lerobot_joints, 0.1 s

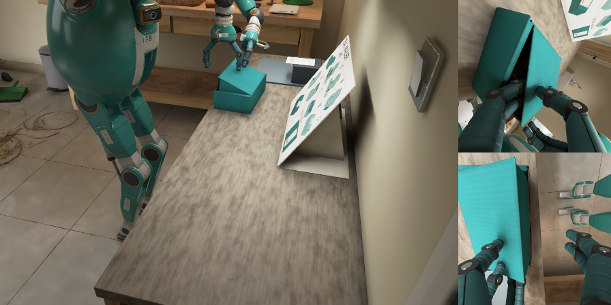R joints 135 22 -129 97 -43 41 67, 413 11 921, -1 1 -100, -100 4 1, 100, tips 0 -59 146, 12 58 147, -12 58 147. L joints 80 62 -88 93 -28 37 -65, 479 69 904, -1 -83 -56, 36 -52 77, 1, tips 0 9 143, 12 -9 146, -12 -10 146. Torso joints 476. Base. Camera 721 -1191 1383, -18 80 -57, 97 24 2
{"right_j1.pos": 135.0, "right_j2.pos": 22.4, "right_j3.pos": -129.2, "right_j4.pos": 97.2, "right_j5.pos": -43.3, "right_j6.pos": 41.2, "right_j7.pos": 66.8, "right_grip.pos": 80, "right_thumb_x.pos": 0.0, "right_thumb_y.pos": -59.5, "right_thumb_z.pos": 145.9, "right_index_x.pos": 11.5, "right_index_y.pos": 57.9, "right_index_z.pos": 146.7, "right_middle_x.pos": -11.5, "right_middle_y.pos": 58.2, "right_middle_z.pos": 146.5, "left_j1.pos": 79.6, "left_j2.pos": 61.7, "left_j3.pos": -88.1, "left_j4.pos": 92.5, "left_j5.pos": -27.9, "left_j6.pos": 37.5, "left_j7.pos": -65.4, "left_grip.pos": 1, "left_thumb_x.pos": 0.0, "left_thumb_y.pos": 8.8, "left_thumb_z.pos": 143.4, "left_index_x.pos": 11.5, "left_index_y.pos": -9.3, "left_index_z.pos": 146.4, "left_middle_x.pos": -11.5, "left_middle_y.pos": -9.9, "left_middle_z.pos": 145.6, "t1.pos": 475.7, "forward.pos": 0.0, "left.pos": 0.0, "turn_left.pos": 0.0}

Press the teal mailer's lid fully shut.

{"right_j1.pos": 135.9, "right_j2.pos": 22.7, "right_j3.pos": -129.0, "right_j4.pos": 99.6, "right_j5.pos": -43.2, "right_j6.pos": 40.5, "right_j7.pos": 67.9, "right_grip.pos": 80, "right_thumb_x.pos": 0.0, "right_thumb_y.pos": -60.3, "right_thumb_z.pos": 145.8, "right_index_x.pos": 11.5, "right_index_y.pos": 58.3, "right_index_z.pos": 146.7, "right_middle_x.pos": -11.5, "right_middle_y.pos": 58.4, "right_middle_z.pos": 146.4, "left_j1.pos": 80.0, "left_j2.pos": 61.7, "left_j3.pos": -88.4, "left_j4.pos": 92.6, "left_j5.pos": -28.3, "left_j6.pos": 37.3, "left_j7.pos": -65.1, "left_grip.pos": 0, "left_thumb_x.pos": 0.0, "left_thumb_y.pos": 6.8, "left_thumb_z.pos": 143.4, "left_index_x.pos": 11.5, "left_index_y.pos": -4.3, "left_index_z.pos": 144.4, "left_middle_x.pos": -11.5, "left_middle_y.pos": -7.9, "left_middle_z.pos": 145.6, "t1.pos": 475.7, "forward.pos": 0.0, "left.pos": 0.0, "turn_left.pos": 0.0}
